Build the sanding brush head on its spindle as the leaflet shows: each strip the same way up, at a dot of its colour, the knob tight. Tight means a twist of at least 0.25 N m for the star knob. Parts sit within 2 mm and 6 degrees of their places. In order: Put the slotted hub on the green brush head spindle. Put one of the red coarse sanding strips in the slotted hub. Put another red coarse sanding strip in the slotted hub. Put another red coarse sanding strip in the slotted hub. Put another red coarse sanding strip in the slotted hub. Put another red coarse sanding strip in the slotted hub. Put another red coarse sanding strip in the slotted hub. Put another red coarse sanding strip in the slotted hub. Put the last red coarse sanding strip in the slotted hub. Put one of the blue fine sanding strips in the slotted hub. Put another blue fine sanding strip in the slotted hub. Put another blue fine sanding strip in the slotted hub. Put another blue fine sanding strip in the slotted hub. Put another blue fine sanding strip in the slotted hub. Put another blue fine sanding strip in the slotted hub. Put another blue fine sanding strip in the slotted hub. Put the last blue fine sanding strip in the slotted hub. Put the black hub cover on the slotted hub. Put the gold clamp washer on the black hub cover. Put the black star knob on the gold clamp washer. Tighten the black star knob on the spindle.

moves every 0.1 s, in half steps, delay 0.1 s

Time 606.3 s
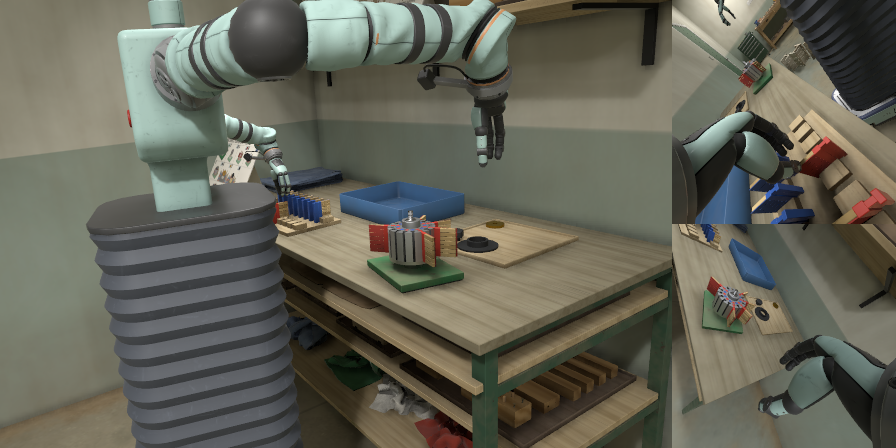C516 R552536454500600500547500588052t513507605i517572605m504572605e477490401 L440591681501600500442501582016t513475604i518447605m504446606e388519650

hold
L499498498
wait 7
L499496498
hold
hold
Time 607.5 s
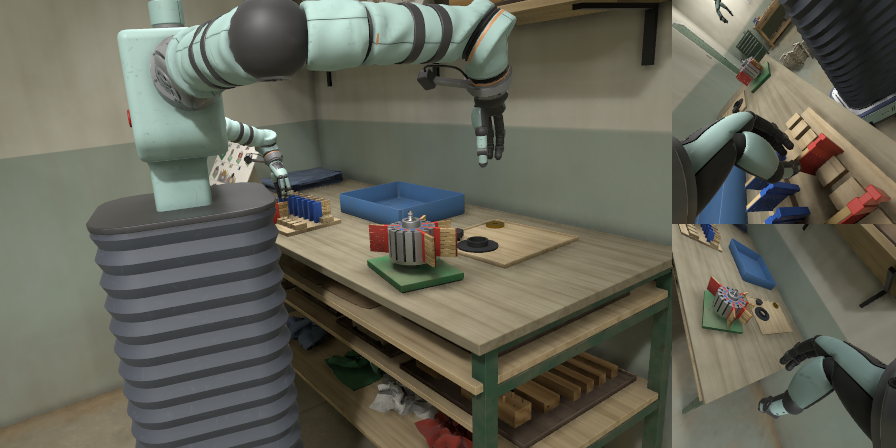C516 R552536454500600500547500588052t513507605i517572605m504572605e477490401 L440593681500600500442500582016t513475604i518447605m504446606e388521649

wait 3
L499504498
L499512498
L499518498
L499524498
L500522500
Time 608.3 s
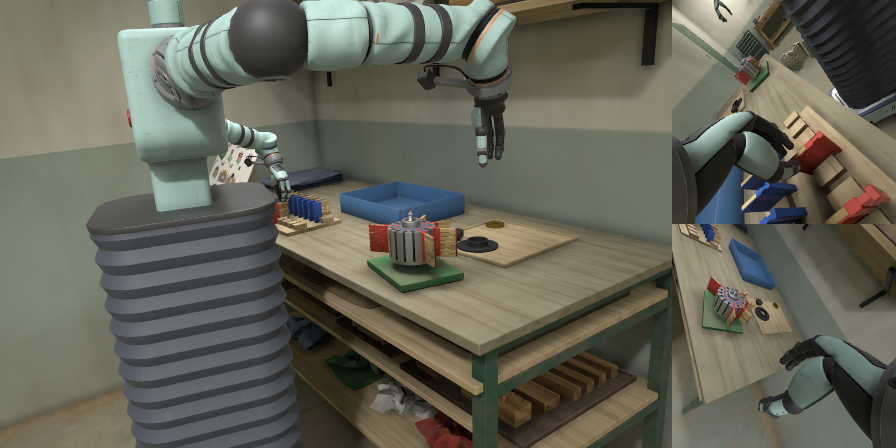C516 R552536454500600500547500588052t513507605i517572605m504572605e477490401 L440596681501600500442500582016t513475604i518447605m504446606e390523649

L500514500
hold
hold
hold
Lt500496500i500504500m500506499
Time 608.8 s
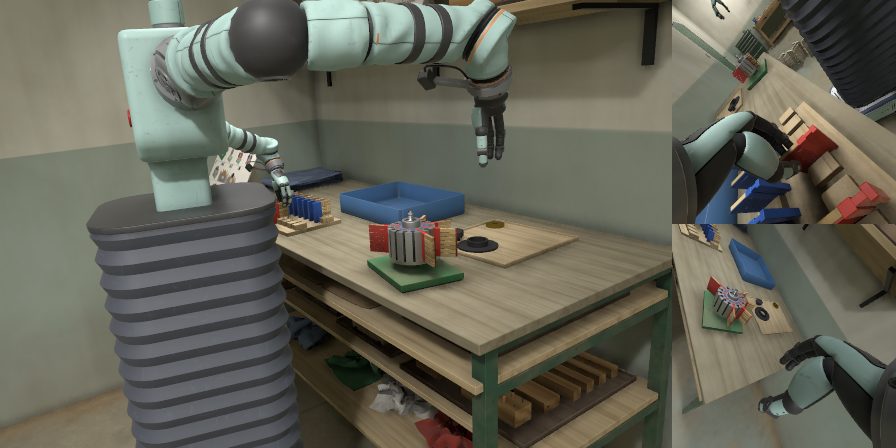C516 R552536454500600500547500588052t513507605i517572605m504572605e477490401 L440600681501600500442500582016t513475604i518447605m504446606e392526648

hold
Li500504500m500505500
Lt500497500i500505500m500504500
Lt500497500m500504500
Lt500497500i500505500m500505500
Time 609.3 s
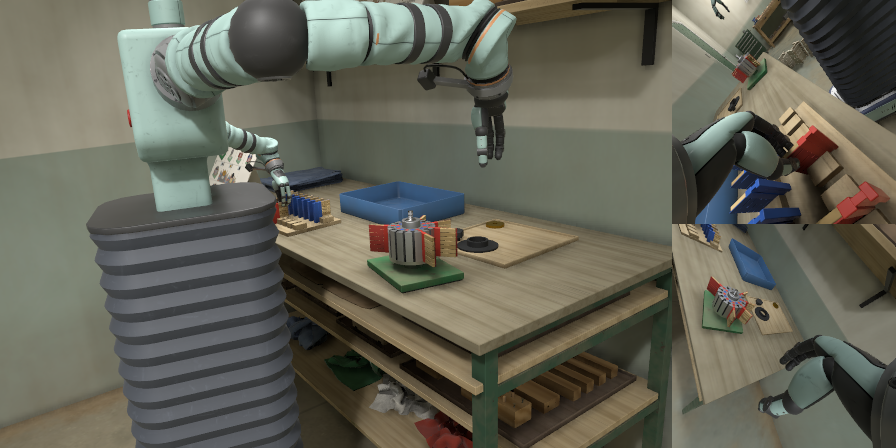C516 R552536454500600500547500588052t513507605i517572605m504572605e477490401 L440600681501600500442500582006t513471604i518452605m504453605e392526648

Lt500501500m500503500
L497498499t500496499i499503499m500501499
Lt501490496i499505497m500502498
Lt502485495i499506497m500502498
L499492498m500503498
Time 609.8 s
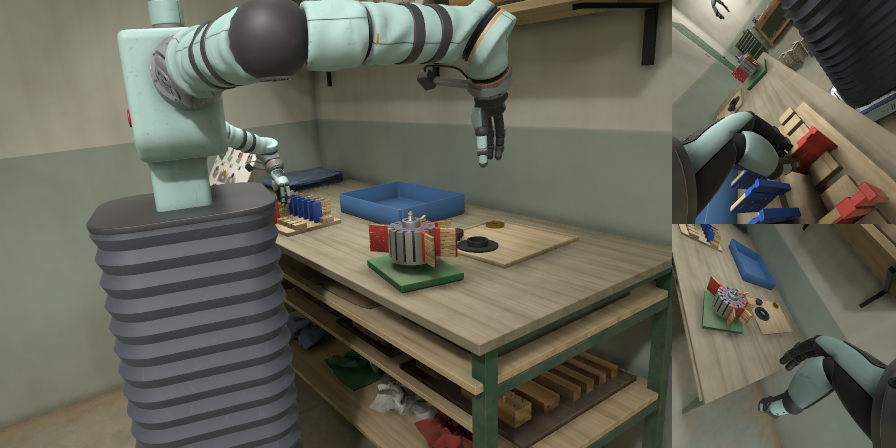C516 R552536454500600500547500588052t513507605i517572605m504572605e477490401 L440600681500600500442500582003t513470604i518454605m503454605e392526648

L499480498i499508497m500504498
L497462499t501488496
L499442498
L502424492500498500500
L512414480500494500500
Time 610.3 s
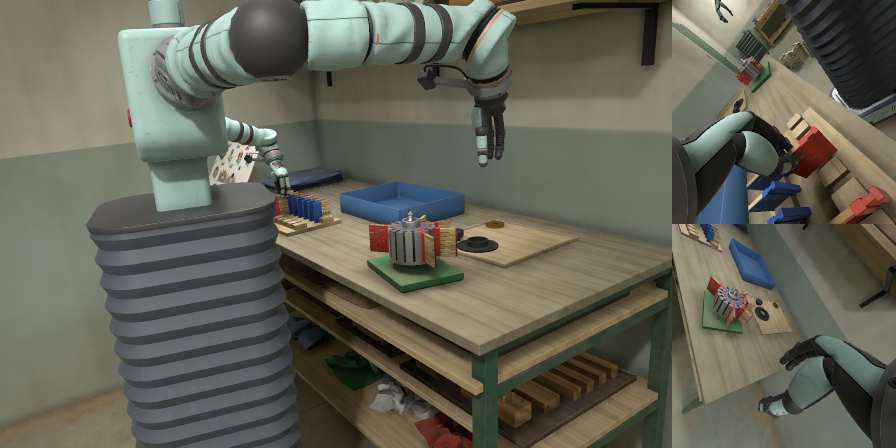C516 R552536454500600500547500588052t513507605i517572605m504572605e477490401 L440590681500600501442500581002t513469604i517454605m503454605e388521649

L523420463498490501500e464438508
L536438445497484499500e469442505
L547458432499478498500
L554476423499474498500
L559486419499474498500
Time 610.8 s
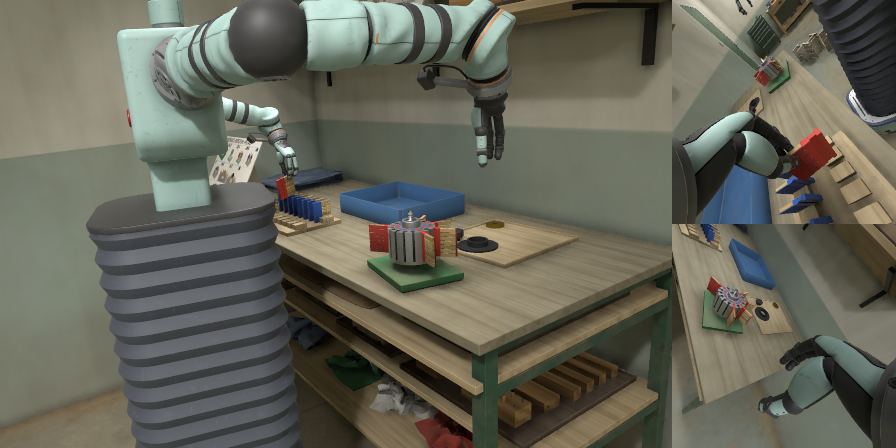C516 R551536454500600500547500588052t513507605i517572605m504572605e477490401 L451573666500600501429499570002t513469604i517454605m503454605e378504651

L558490417497474499500
L560490416497472499500
L561492418499472498500t500489496
L561492418499472498500
L560492416499472498500
